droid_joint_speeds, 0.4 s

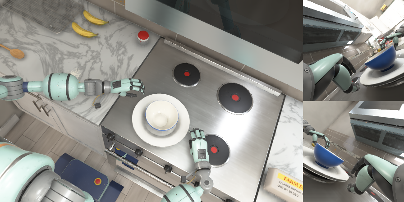R joints 2 34 27 79 109 -61 -79, 536 -478 63, 63 38 -68, 58 35 74, 31, tips 15 24 124, 21 70 125, 4 70 125, -13 71 121. L joints 48 12 -70 80 0 -7 48, 601 -172 79, 43 -61 -67, -39 55 -74, 32, tips 15 -24 124, 21 -70 125, 4 -70 125, -12 -71 122. Torso joints 505. Camera 80 -403 1079, 45 14 -88, 46 -88 10

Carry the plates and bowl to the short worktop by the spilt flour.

[0.12, -0.11, -0.13, -0.11, -0.07, 0.07, -0.11, 0.67, 0.000, 0.000, 0.000, 0.000, 0.000, 0.000, 0.000, 0.000, 0.000, 0.000, 0.000, 0.000, -0.09, -0.26, 0.08, -0.45, -0.09, 0.24, -0.10, 0.67, 0.000, 0.000, 0.000, 0.000, 0.000, 0.000, 0.000, 0.000, 0.000, 0.000, 0.000, 0.000, 0.000]
